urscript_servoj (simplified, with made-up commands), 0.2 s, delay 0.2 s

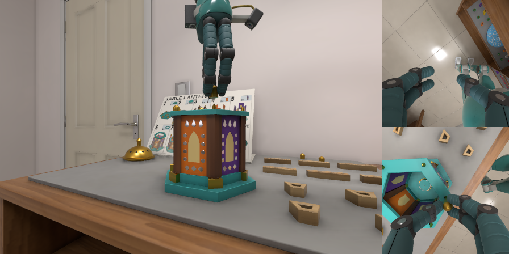R joints 137 77 -83 113 -60 96 86, 419 -188 190, -1 -1 -100, -94 34 0, 4, tips 0 -11 145, 12 10 146, -12 10 146. L joints 155 106 -92 122 -54 110 -37, 327 323 235, 0 0 -100, 0 -100 0, 35, tips 0 27 145, 12 -25 146, -12 -25 146. Torso joints 404. Base. Head -25 0. Camera 180 -38 124, 91 -42 0, -42 -91 0
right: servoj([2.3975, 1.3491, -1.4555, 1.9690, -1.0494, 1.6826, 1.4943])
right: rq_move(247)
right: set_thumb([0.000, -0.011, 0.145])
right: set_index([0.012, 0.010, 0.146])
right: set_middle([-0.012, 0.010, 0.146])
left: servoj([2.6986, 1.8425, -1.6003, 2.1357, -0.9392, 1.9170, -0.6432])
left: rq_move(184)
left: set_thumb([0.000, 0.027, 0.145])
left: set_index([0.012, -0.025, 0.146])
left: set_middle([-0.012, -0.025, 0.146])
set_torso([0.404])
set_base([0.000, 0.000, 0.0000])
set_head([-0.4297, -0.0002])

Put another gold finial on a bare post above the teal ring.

right: servoj([2.3930, 1.3548, -1.4554, 1.9765, -1.0525, 1.6779, 1.4933])
right: rq_move(255)
right: set_thumb([0.000, -0.005, 0.142])
right: set_index([0.012, 0.006, 0.144])
right: set_middle([-0.012, 0.004, 0.144])
left: rq_move(183)
left: set_index([0.012, -0.026, 0.146])
left: set_middle([-0.012, -0.026, 0.146])
